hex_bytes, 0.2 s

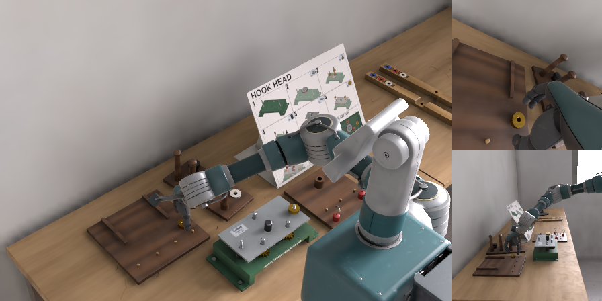R -91 1248 1188, 1 100 0, -28 0 96, 56, tips 15 11 124, 24 82 125, 6 82 125, -10 40 66, -21 39 59. Base. Camera 1300, 1 65 76, 100 -2 0

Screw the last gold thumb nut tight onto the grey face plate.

8058068198008008006BA800800800800800800800800800800800800800800800800800800
